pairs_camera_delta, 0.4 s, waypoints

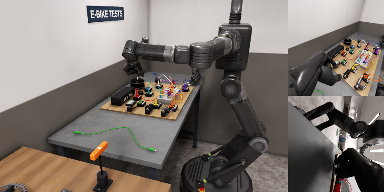R 403 -102 1912, -69 71 -18, 45 22 -87, 0, tips 10 38 124, 16 58 127, 6 44 67, -10 40 59, -21 40 54. L -21 -119 1187, 47 63 62, 62 26 -74, 11, tips 15 -29 125, 15 -66 126, 6 -43 74, -10 -40 66, -22 -39 59. Base. Camera 1421, -2 -94 -35

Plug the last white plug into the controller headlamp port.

R: position x=-19 y=-60 z=-44 rotation rx=+6.3 ry=+9.9 rz=-10.0 thumb thumb_x=+6 thumb_y=+12 thumb_z=-3 index index_x=+2 index_y=-15 index_z=-5 middle middle_x=+0 middle_y=+1 middle_z=-4 ring ring_x=+0 ring_y=+1 ring_z=-2 little little_x=+0 little_y=+1 little_z=-2 | L: position x=-1 y=+0 z=+0 rotation rx=+0.0 ry=+0.0 rz=-0.1 grip=+1 thumb thumb_x=+0 thumb_y=+1 thumb_z=+0 index index_x=+0 index_y=+0 index_z=+0 middle middle_x=+0 middle_y=+0 middle_z=+0 ring ring_x=+0 ring_y=+0 ring_z=+0 little little_x=+0 little_y=+0 little_z=+0 | base forward=+0 left=+0 turn_left=+0.0
